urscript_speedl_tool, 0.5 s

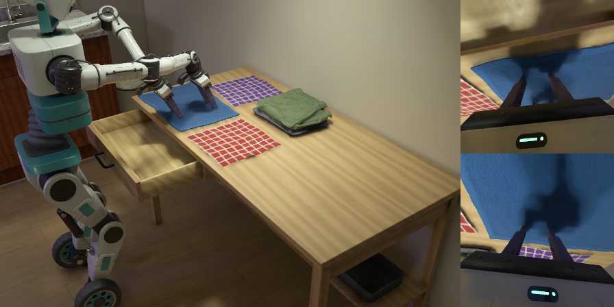R -111 950 1982, 33 93 19, -51 0 86, 58. L -261 949 1895, 39 89 23, -51 0 86, 60. Base. Camera 1771, -1 53 85, 100 2 0

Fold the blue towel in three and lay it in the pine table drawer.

speedl(in_tool([0.003, 0.000, 0.010, 0.01, 0.00, 0.02]), a=5) # right
rq_move(140) # right
speedl(in_tool([0.004, 0.001, 0.010, 0.00, 0.01, 0.00]), a=5) # left
rq_move(141) # left
set_base([0.000, 0.000, 0.000])
